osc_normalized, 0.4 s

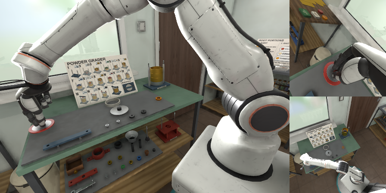R 701 385 86, 2 0 -100, 98 20 2, 2, tips 22 55 177, 34 78 178, 9 79 178, -14 58 86, -31 57 78. Base. Camera 56 403 392, 63 -64 -43, -73 -68 -6

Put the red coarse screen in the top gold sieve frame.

[-0.033, -0.430, 0.298, 0.002, -0.009, -0.032, 0.99, 0.000, 0.000, 0.000, 0.000, 0.000, 0.000, 0.000, 0.000, 0.000, 0.000, 0.000, 0.000, 0.000, 0.000, 0.000, 0.000, 0.000, 0.000]
